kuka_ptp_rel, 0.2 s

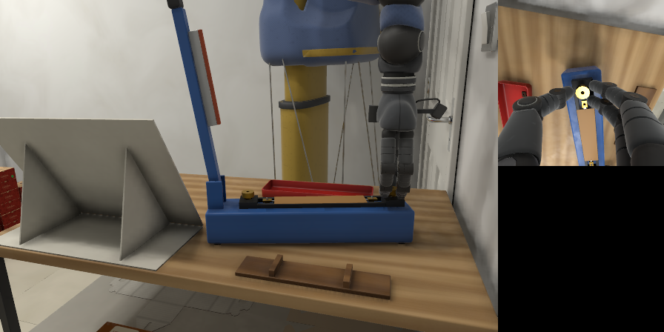R joints -14 86 -5 87 -71 -3 155, 495 -855 110, 0 0 -100, 36 -93 0, 25, tips 0 -24 177, 15 24 178, -15 23 178. Torso joints 913. Base. Camera 693 -1597 356, -57 78 -27, 81 58 -4

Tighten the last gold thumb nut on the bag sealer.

PTP_REL {A1 2.12, A2 0.58, A3 -2.95, A4 0.02, A5 0.65, A6 0.60, A7 -19.47}
GRIP(25.5)
